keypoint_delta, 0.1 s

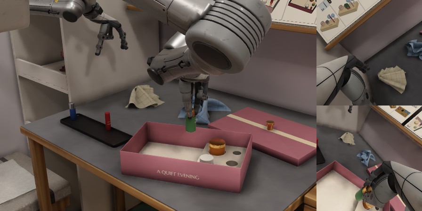R 77 440 1058, 0 100 0, 33 0 94, 14, tips 16 34 134, 27 64 136, 7 64 135, -11 46 60. L -181 375 1513, 0 100 0, -68 0 -74, 104, tips 9 10 133, 26 -112 135, 6 -113 135, -11 -44 71. Base. Camera 595, -1 37 93, 100 3 0

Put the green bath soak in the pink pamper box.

R548500469504500512495500486t501514496i498489496m500498500r500500500 L500500500t500500500i500500500r500500500 B500500500
